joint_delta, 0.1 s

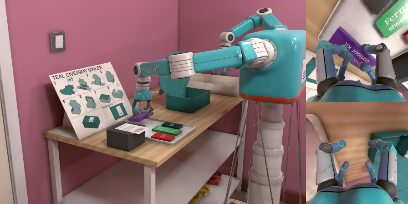R joints 106 83 -111 128 105 -50 13, 372 -258 163, 6 27 -96, 73 65 23, 70, tips 0 -41 123, 41 0 123, 0 42 123, -41 0 123. L joints 61 67 -67 86 85 -79 32, 500 398 57, 0 1 -100, -100 -1 0, 52, tips 0 23 122, 19 0 91, 0 -43 128, -20 0 91. Torso joints 436. Base. Camera -304 1642 535, 50 -82 -27, -86 -52 0

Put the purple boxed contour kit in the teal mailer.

R500500500500500500499501t500500500i500500500m500500500r500500500 L519489505565494472574485t500486494i500500500m500521496r500500500 B500500500
